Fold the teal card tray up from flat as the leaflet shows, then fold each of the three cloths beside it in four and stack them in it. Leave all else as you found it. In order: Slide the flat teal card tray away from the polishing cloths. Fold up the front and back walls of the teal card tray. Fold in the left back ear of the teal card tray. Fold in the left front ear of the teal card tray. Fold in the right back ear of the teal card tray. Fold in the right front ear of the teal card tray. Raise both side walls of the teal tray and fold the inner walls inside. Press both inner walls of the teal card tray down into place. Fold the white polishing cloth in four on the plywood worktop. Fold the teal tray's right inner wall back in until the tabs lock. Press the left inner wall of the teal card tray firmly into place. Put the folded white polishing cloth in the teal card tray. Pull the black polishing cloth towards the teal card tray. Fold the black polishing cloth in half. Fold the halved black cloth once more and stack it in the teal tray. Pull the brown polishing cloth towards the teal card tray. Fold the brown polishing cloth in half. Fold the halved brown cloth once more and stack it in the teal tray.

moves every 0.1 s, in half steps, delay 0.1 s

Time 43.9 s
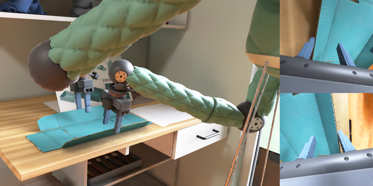C515 R481597484487598515566520428057e609577488 L449595519513598486566480428057e457527402

R500498504501500503505 L510500494496500498505
R500496504501500503490 L511498492498500499490
R499494506 L512498491
R497492510502500501492 L510496490499500497491
R494490511 L510496490
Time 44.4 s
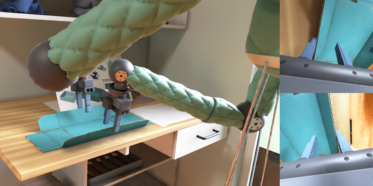C515 R481596485486598515566520428042e610578488 L450594518513598485566480428042e457527402

R494490511502500501494 L512496491498500499494
R495490509 L512498491
R496490512502500501496 L513498489498500499496
R494492511503500504500 L513496489496500495500
R493494512506500506500 L515496490492500493500
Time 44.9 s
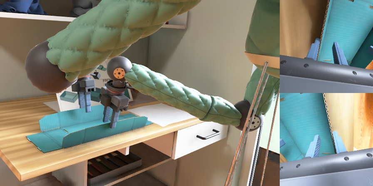C515 R479594487486598516566521428033e608577489 L452594516514598485566479428033e457527400

R492494514509500509500 L516496488490500493500
R491494516510500510500 L517498486490500490500
R491496513512500511500 L517498486488500489500
R491496513512500511500e498496521 L516500488488500489500
R491498513510500510500 L514500487489500492500
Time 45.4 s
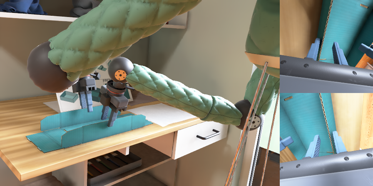C515 R477593489479595523564531430033e609577491 L455593514521595477564469430033e458527401

R492498514509502509500 L513500489490500493500
R495498509508502507500 L510500490492500493500
R498498508504500505500 L509500491
R499498506 L508500493
L507500495
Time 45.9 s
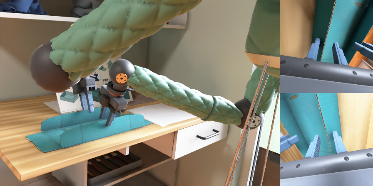C515 R475593491474592528562538432033e610577494 L456593512526592472563462432033e458528403

hold
hold
R504496500 L502498501
R507494495498500499500 L497496505502500501500
R511496492497500496500 L495496509504500505500
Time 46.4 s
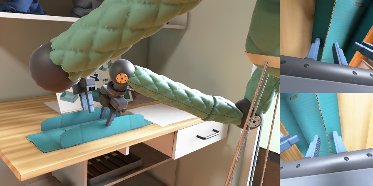C515 R475593491474592528562538432033e610577494 L456593512526592472563462432033e458528403

R512496491496500495500 L494498511506500506500
R515498490494500494500 L493500512506500506500
R515498490494500494500 L493500510506500506500
R511500492494500494500 L495498509504502505500e496492512
R507498495 L497498505503500504500
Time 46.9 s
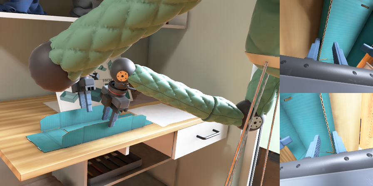C515 R478593488479595523564531430033e610577491 L453593515521595477564469430033e458527403

R505498498
L503498499
R503498499500500500500
hold
R502496501
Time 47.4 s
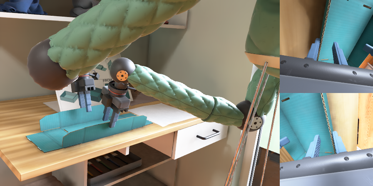C515 R478594487480596522565530430033e610577491 L453594516520595478565470430033e457526403

hold
R505496498 L500496504
R508498493e495498504 L496496507
R511498492e495498504 L495496509
R511498492e496498500 L496498507
R508498493e495500497 L497498505
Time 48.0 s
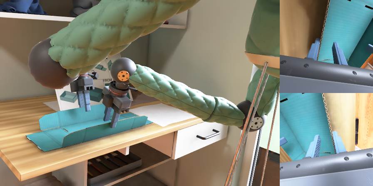C515 R480593486480596522565530430033e610577491 L451594517520595478565470430032e457526404

R507498495e493498501 L498496504
L501496503
R503496499
hold
hold
R500498504 L506496497
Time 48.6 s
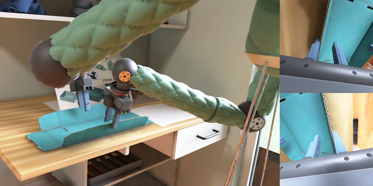C515 R480594485480595522565530430033e611578490 L451594518520595478565470430032e457526405

R495498509500500500497 L509496491502500501497
R492496511 L514496487
R491496513 L517496486
R490494515501500503495 L517496486496502498497
R489494517503500504500 L515496485495500497500
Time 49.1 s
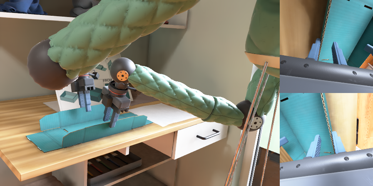C515 R479594487480596522565529430030e610577491 L453593516520596479565471430030e457526402

R489496517508502507500 L517496484492500493500
R486496517512502511500 L518496483488500489500
R486498517515500515500e501498523 L517498484485500485500e500496525
R489498517515500515500e502498526 L515498485485500485500e496488528
R490500518515500515500 L514500487484500487500e495486529
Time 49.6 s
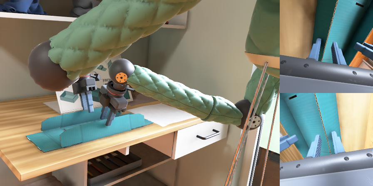C515 R475593491474592528562539432028e610577494 L456593512527592471562461432028e457526403

R490500515515500515500 L517502486484500487500e497488530
R492504511514500512500 L514504487486500488500e500490530
R492504511512500511500 L513504489488500489500e498488529
R494506511510500510500 L512506491490500490500e499488527
R495508509509500509500 L510508490490500493500e498490524
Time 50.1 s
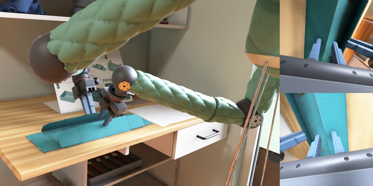C515 R472594494464585539557553437028e612577498 L459594509536585461557447437028e456523407

R496508507508500507500 L508508493493500496500e499490522
R496508507504500505500 L508508493495500497500e498490520
R496508507 L508508493e496488516
R497508505502500501500 L508508493e497490514
Le501496512
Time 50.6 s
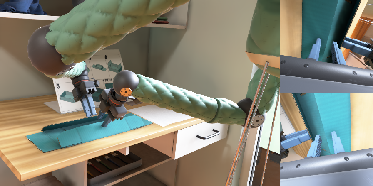C515 R471596495460581543555558440028e614577499 L460595508539581457555442440028e454519410

hold
R499506506
hold
hold
hold
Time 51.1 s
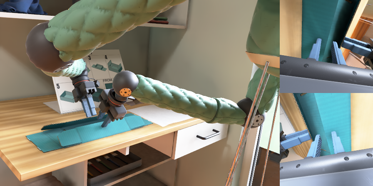C515 R471596495461581543555558440028e613577499 L460596508539581457555442440027e453518410

hold
hold
hold
hold
hold
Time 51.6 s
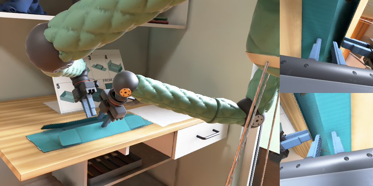C515 R471596495460581543555558440028e614577499 L460596508539581457555442440027e453518410

hold
hold
hold
hold
hold
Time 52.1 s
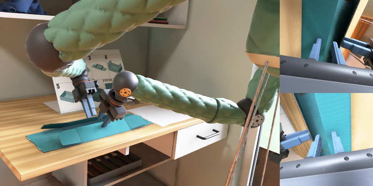C515 R471596495460581543555558440028e614577499 L460596508539581457555442440027e453518410

R504496500498500499500 L502498501502500501500
R509490496496500495503 L497490505504500505503
R511486492490500493500 L494486506509500509500
R512486491488500489507 L493486508512500511507
R513488489486500488500 L493488510514500512500
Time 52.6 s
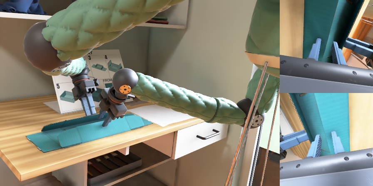C515 R472595494463584540557554438031e613577498 L459595509537584460557446438030e452517409

R514490487486500488504 L492488511514500512504
R514492487486500488500 L492492511513500514500
R514494487486500488500 L492494511513500514500
R514496487486500488500e479496493 L492496514514500512500
R516498488487500486500 L490498515514500512500
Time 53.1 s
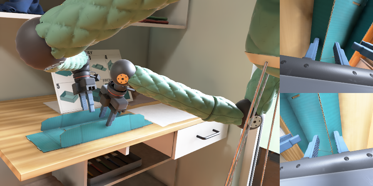C515 R475593491473592528562539432039e610577493 L456593512526592471562461432038e450515404

R516500488490500490500 L491500513510500510500
R514500487492500493500 L491500513509500509500
R514502487494500494500 L491502513506500506500
R513502489 L492500511503500504503
R512502491 L493500510
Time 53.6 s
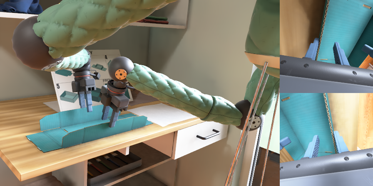C515 R478593488481596520565527429038e609577491 L453593515518596480565473429038e450515403

R509500496 L497500505502500501500
hold
R503498499
hold
hold
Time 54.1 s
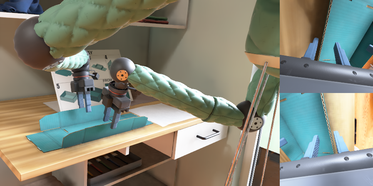C515 R480594486482596520565527429038e610577490 L452594517518597481565474429041e450515404

hold
R503498499498500499500
hold
hold
R504492500 L502498501500500500494
R504488500 L501498503500500500484
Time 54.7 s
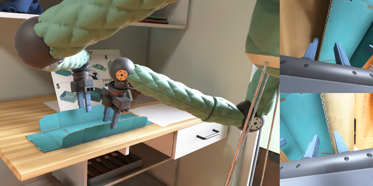C515 R479594486483597519565526429038e610577489 L452594517518597481565474429041e450515404

R503482499 L501500503
R504478497e487496507 L499500502500500500488
R506476497e486496509 L499502502
R506476497 L498502504499500502494
R504476497 L500502504
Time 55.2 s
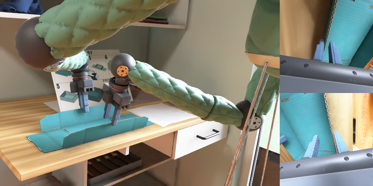C515 R480590486482597519565526429038e609577490 L451595517518596481565474429013e450515404

R503478499 L500500504500500500495
R504484500 L501500503
R504488500
R503492499
hold
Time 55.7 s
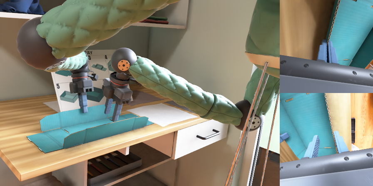C515 R481586485482597519565526429038e608577490 L450596518518596480565473429002e451515406

hold
hold
R500498504496500503506 L500500500
R496498507492500502514 L497500496
R492500511486498504500 L497500494
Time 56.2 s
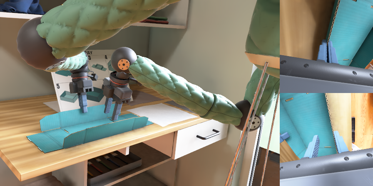C515 R480586486482597516565524428041e608577489 L450596518518596480565473429002e450515406

R490500515482498504520 L495502493
R489500517479498505500 L494502490
R486500517478498506509e488496505 L492502489
R484500516478498506500 L492502489
R483500518478498506510 L492502489
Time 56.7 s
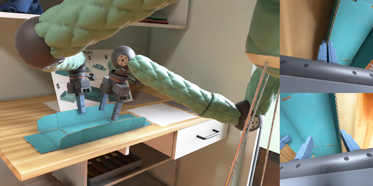C515 R476586490477597500566515426070e607577489 L448596516518596480565473429002e450515404

R485500519477496506500 L491502488
R486498517477496506506 L491502488
R487498516479498505500 L492502489
R490498515484498505504 L496502491
R493496512488498505500 L498502492
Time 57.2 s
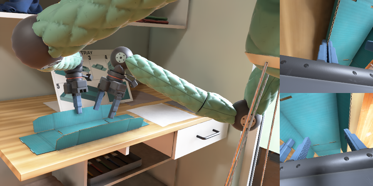C515 R472587494474594480567503426090e605576488 L445596514518596480565473429002e449514402

R495496509492500502500
R498498504495500502500 L500502496
Le500496509
R503498499500500500500
hold
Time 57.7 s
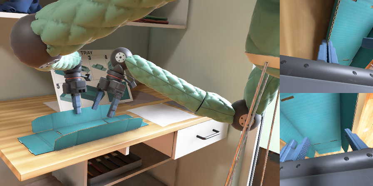C515 R471587496472593475568500426090e604576488 L445596513518596481565473429002e449514401

L504500497502500501520
hold
hold
hold
hold
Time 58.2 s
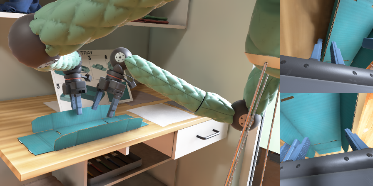C515 R470587496472593475568500426090e604576488 L444596513518597481565474429022e449514401

hold
hold
R499500502 L496488498
R495502504500500500503 L488476493
R492504507 L477462488
R489508508500500500504 L470458484500500500497
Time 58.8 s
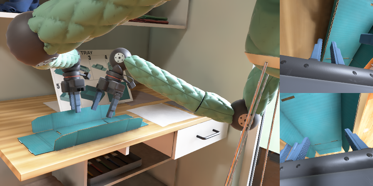C515 R470588496472593475567500426091e604576488 L443593512518597481565474429022e448512400

R487512507 L460466478504500500500
R486512509 L452478472511500501500
R486512509 L447486464512498502496
R489514508500500500505 L448488463515498501492
R493518505e486494513 L450492462515498501500
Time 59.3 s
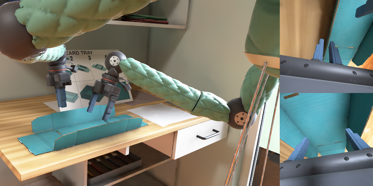C515 R465592498473593475568500426099e601575489 L430587505517598489566480427011e445508390

R495520504e489494512 L449494459515498501500
R498520504 L450494462515500501500
R501520503 L448492461515500501489
R502522501 L450494462517498502500
R502522501 L453498465521498502500e502498458
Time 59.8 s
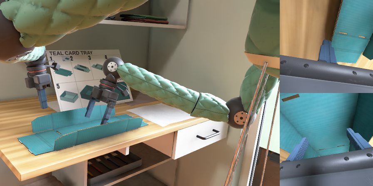C515 R464598499473593475568500426099e601575490 L416586495517599503566491426000e444506376

R503520499 L471518478517498502500
R503520499 L489536492511498501500
R502520501 L502550501
R504518502 L502548501502500501500
R504512502 L504536502
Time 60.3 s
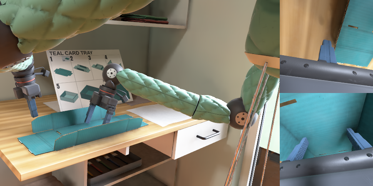C515 R464604499473593475568500426099e602575489 L410594491516598514568499426000e445508368

R503508499 L505526498
L503510499
hold
hold
hold
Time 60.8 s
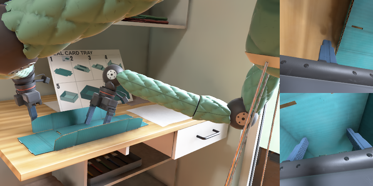C515 R464605499472593475568500426099e602575489 L410599491515598514568500426000e447511369

L506496494
L509496487
L513496480
L517496477
L523496474
L528498474
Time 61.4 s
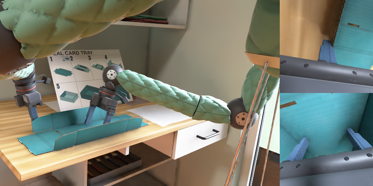C515 R464605499472593475568500426099e602575489 L412599487515598514568500426000e447511365

L529500475
L531500476e502498483
L533500481e501498485
L535498485
L539496491
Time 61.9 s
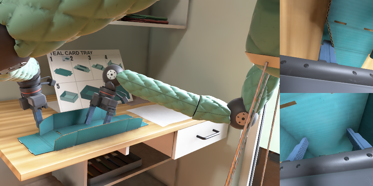C515 R464605499472593475568500426099e602575489 L419599481515598514568500426000e448509357

L539496496
L539498503
L536498508
L536496513
L533496518
